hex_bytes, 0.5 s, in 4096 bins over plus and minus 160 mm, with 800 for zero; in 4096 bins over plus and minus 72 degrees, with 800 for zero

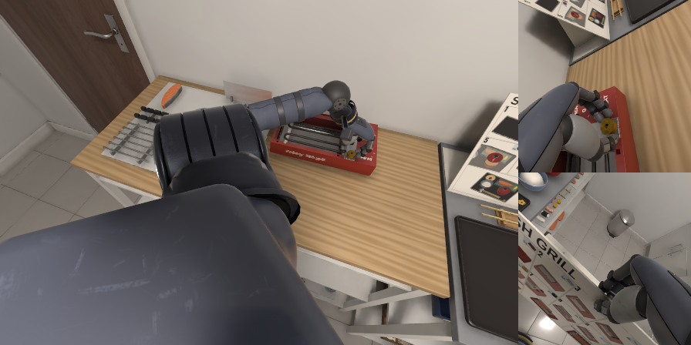R 462 312 -319, -19 98 8, 89 21 -40, 0, tips 15 39 125, 22 53 125, 4 50 126, -12 48 122, -27 50 109. L 286 561 452, -1 100 0, -100 -1 1, 26, tips 15 -27 124, 24 -68 125, 6 -67 125, -10 -41 56, -22 -41 51. Base. Head 73 56. Camera 647, 0 83 56, 100 0 0

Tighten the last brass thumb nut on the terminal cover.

800800800800800800FFF8008008008008008008008008008008008008008008007F97FC805802806179B2D80080E8008007F080780C7E48008027FF8357F880D848800800800800800
